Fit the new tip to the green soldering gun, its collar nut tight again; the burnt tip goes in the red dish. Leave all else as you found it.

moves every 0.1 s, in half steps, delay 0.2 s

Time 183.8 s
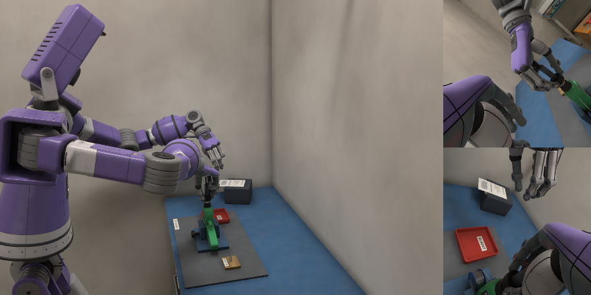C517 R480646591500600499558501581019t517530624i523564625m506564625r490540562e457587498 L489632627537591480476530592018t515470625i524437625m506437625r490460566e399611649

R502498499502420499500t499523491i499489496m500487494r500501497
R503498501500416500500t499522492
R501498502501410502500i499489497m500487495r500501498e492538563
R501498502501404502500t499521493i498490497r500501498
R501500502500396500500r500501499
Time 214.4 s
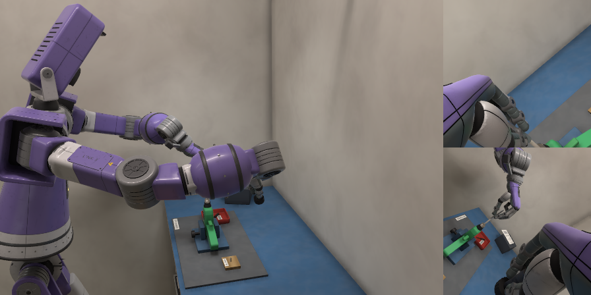C517 R518612518519591538467469589005t515535624i523556625m507556625r490543557e450583471 L480632592505600497400505498000t515461624i524445626m507447626r490458559e407597652

L500514500t500496499i499502500
L500508500t500499500i500501500m500501500
Lt500501500i500499500m501499501
Lt500501500m501498501
Lt500502500i500498500m500497500
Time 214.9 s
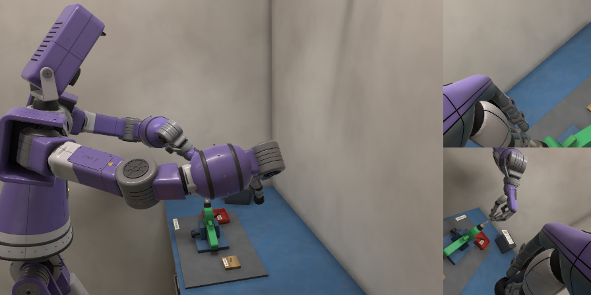C517 R518612518519591538467469589005t515535624i523556625m507556625r490543557e450583471 L479636592505600497400505498001t515462624i524445626m506448626r490458559e406598652

Lt500502500i500497500m500496500
Lt500506500i500494500m500492500r500500501
Lt500509500i500491500m500488500r500501504
Lt500507500m500491500r500501505
Li499496500r500501505
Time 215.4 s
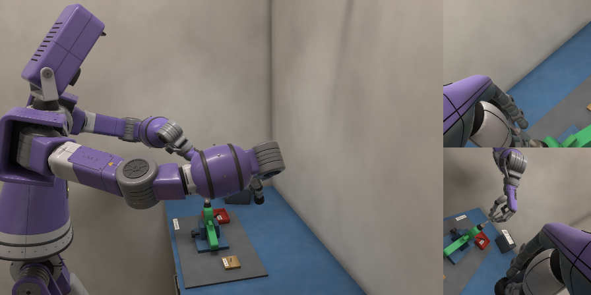C517 R518612518518591538467469589005t515535624i523556625m507556625r490543557e450583471 L479636592504600497400504498011t515466624i524440626m507441626r490458559e406599652

hold
Lm500500499r500500502
Lr500500501
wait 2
L500490500
L502478499
L504464500500502500500e508476503
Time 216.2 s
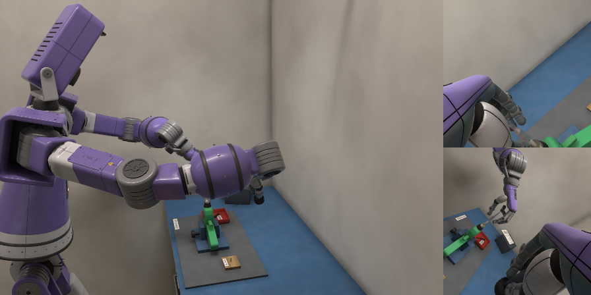C517 R518612518519591538467469589005t515535624i523556625m507556625r490543557e450583471 L479636592504600497400504498023t515472624i523434626m507434625r490460566e406599652

L508456503499504498500
L518454509500510496500
L529462515502518495500
L546472522503526492500
L557484526502532490500
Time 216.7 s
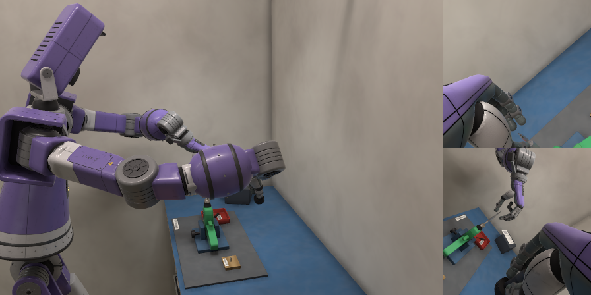C517 R518612518519591538467469589005t515535624i523556625m507556625r490543557e450583471 L481627593506600497400506501023t515472624i523434626m507434625r490460566e407594653

R499500503 L565492529503534488500
R496500506500502500500 L565496529503536488500
R490498520499506503500 L566498531503538488500
R481496535495512504500 L560500529503536488500
R468494559493518508500 L547502529502536486500
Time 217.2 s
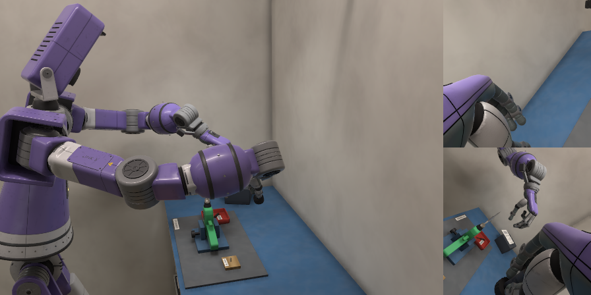C517 R518612519519591538467469589005t515535624i523556625m507556625r490543557e449583470 L496622599513599497405514529023t515472624i523434626m507434625r490460566e408590653

R457494578492524511500 L532504531502536486500
R450492595491530513500e486498476 L512508534505538487500
R448494600491532513500e494490487 L496512533505538487500
R446492601491532513500e504486503 L485514534503538488500
R447492603491530513500e513484518 L480514534503536488500
